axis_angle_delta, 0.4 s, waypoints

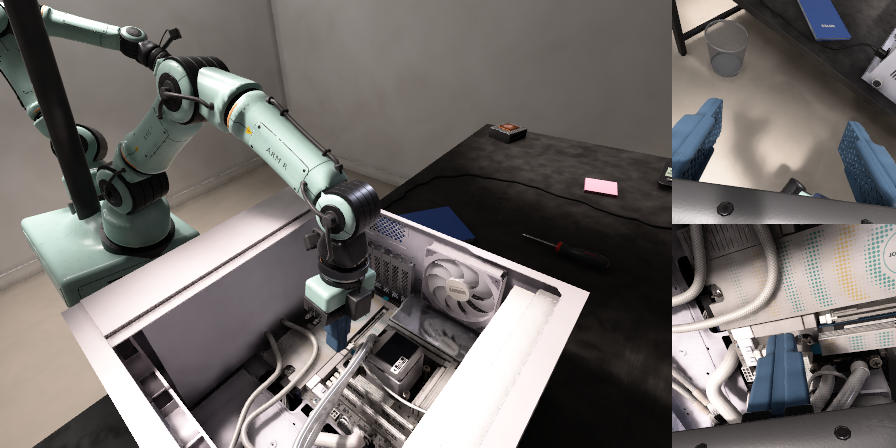R -18 -691 100, -19 1 -98, 98 -9 -19, 0. L 251 45 314, 35 -74 -57, -86 -50 12, 94. Camera -254 -956 570, 57 58 -58, 68 -73 -8

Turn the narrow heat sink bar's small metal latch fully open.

right position: -0.3 0.1 -1.9; rotation: -0.01 0.41 0.91 15.6
left position: 0.0 0.0 0.0
